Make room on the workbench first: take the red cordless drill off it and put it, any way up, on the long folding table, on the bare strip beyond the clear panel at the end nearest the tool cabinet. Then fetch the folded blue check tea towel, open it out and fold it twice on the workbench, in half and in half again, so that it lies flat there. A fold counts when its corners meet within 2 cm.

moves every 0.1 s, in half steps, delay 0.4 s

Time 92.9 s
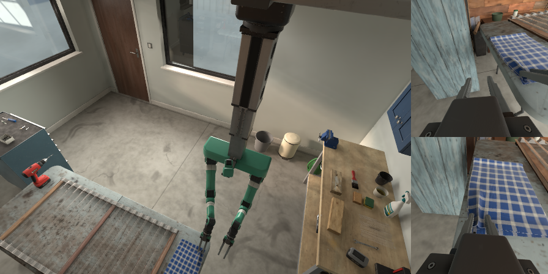C544 R510952387470566431409501541029e529904490 L549940377455553428415500553036e606917474

R499504502500500500504
hold
hold
hold
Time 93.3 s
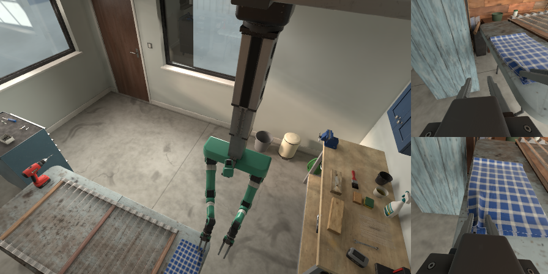C544 R510952387470567432409500541020e529904490 L549940377455553428415500553036e606917474

R501504502502500499490
R501504502502500499490
hold
R501504502502500501503
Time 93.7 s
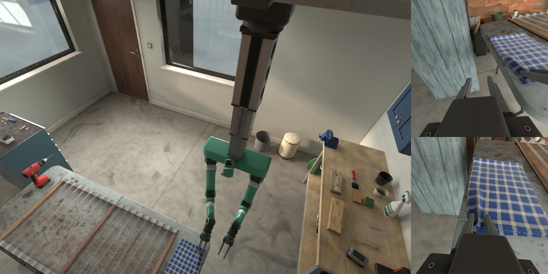C544 R510952387470566431409501541024e529905490 L549940377455553428415500553036e606917474

R501504502502500501496
hold
hold
hold
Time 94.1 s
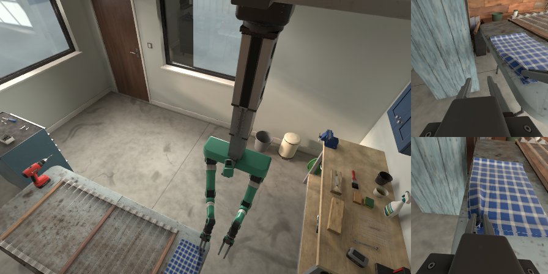C544 R510952387470567432409501541015e529904490 L549940377455553428415500553036e606917474

R499504502500500500495
R499504502500500500495
hold
hold
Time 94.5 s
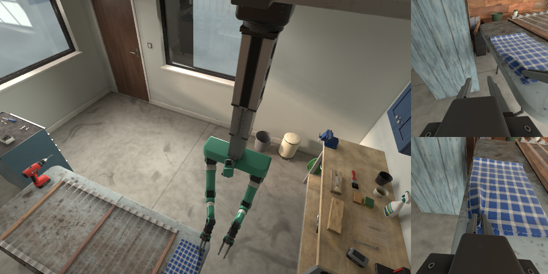C544 R510952387470567432409500540011e529904490 L549940377455553428415500553036e606917474

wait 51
R499494502500500500500
R495484505496500501500
R493474506495500503500
R493468506493500504500
R493468504493500504500
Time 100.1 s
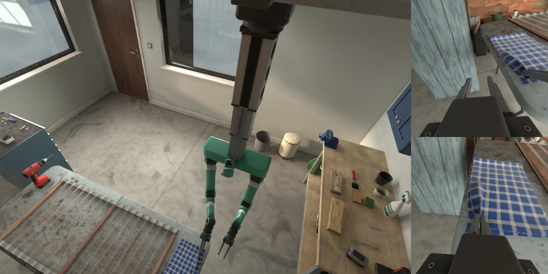C544 R510952387470566432409500540003e529904490 L549940377455553428415500553036e606917474

R495470505493500504500
R495478505
R497486503496500501500
hold
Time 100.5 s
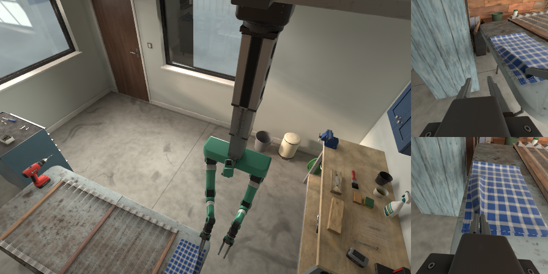C544 R509949388469564430409500540003e529906492 L549940377455553428415500553036e606917474

R500498500498500501500
R500500500
hold
hold
